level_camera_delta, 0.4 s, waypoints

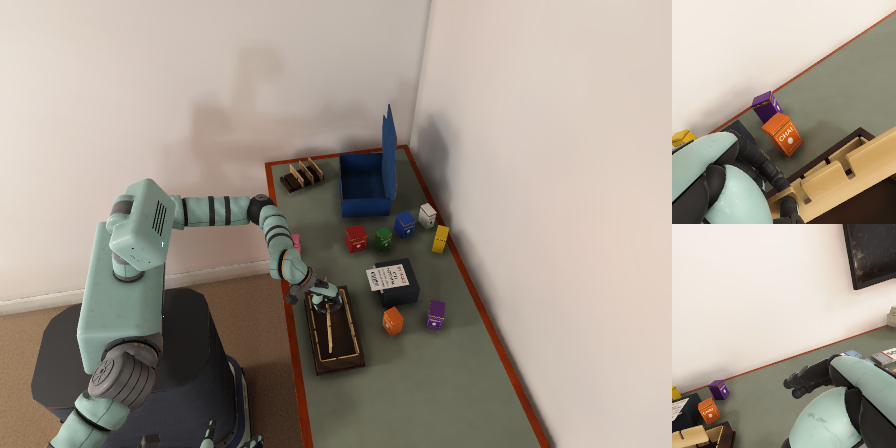R -198 917 271, 27 46 85, 95 0 -30, 81, tips 13 -10 103, 18 89 104, 3 90 105. L -23 1077 628, 5 96 -26, -98 0 -21, 0, tips 14 -31 90, 16 -44 92, 6 -38 52. Base. Camera 1956, 0 75 66, 100 0 0

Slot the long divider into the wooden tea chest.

R500500501500500500500 L502525498499501500501t503489495i503511492m500500500 B500500500
